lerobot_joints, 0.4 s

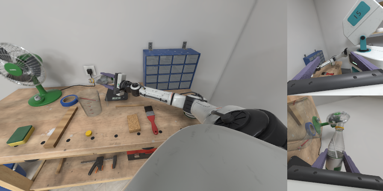R joints 35 53 -37 81 -42 -4 -147, 726 -390 185, 99 16 0, 5 -34 94, 57. L joints 70 32 -15 93 -39 89 -32, 351 99 515, -38 -92 -7, -92 38 -6, 128. Torso joints 406. Camera 125 -68 510, 51 -63 -59, -78 -63 0
{"right_j1.pos": 34.9, "right_j2.pos": 53.2, "right_j3.pos": -36.8, "right_j4.pos": 80.9, "right_j5.pos": -42.3, "right_j6.pos": -4.1, "right_j7.pos": -147.2, "right_grip.pos": 45, "left_j1.pos": 69.8, "left_j2.pos": 32.3, "left_j3.pos": -15.4, "left_j4.pos": 93.0, "left_j5.pos": -39.1, "left_j6.pos": 89.4, "left_j7.pos": -32.5, "left_grip.pos": 100, "t1.pos": 405.8}

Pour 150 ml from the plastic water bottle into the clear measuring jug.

{"right_j1.pos": 39.2, "right_j2.pos": 55.8, "right_j3.pos": -45.5, "right_j4.pos": 83.8, "right_j5.pos": -40.3, "right_j6.pos": -13.6, "right_j7.pos": -149.6, "right_grip.pos": 41, "left_j1.pos": 69.8, "left_j2.pos": 32.4, "left_j3.pos": -15.3, "left_j4.pos": 93.1, "left_j5.pos": -39.1, "left_j6.pos": 89.3, "left_j7.pos": -32.4, "left_grip.pos": 100, "t1.pos": 405.9}
